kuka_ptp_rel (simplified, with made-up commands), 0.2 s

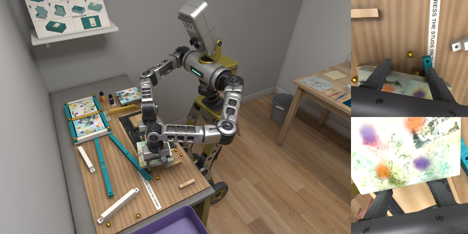R joints 81 -12 -80 55 -104 96 -4, 468 109 107, -1 -1 -100, 94 -34 -1, 66. L joints 79 43 -76 78 -100 94 103, 529 274 107, 1 1 -100, 94 -34 0, 66. Torso joints 404. Base. Camera 817 881 944, -42 -65 -63, -84 55 -1

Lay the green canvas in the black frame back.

R: GRIP(65.9)
L: GRIP(65.7)
SET_base({forward 0.0, left 0.0, turn_left -1.09})
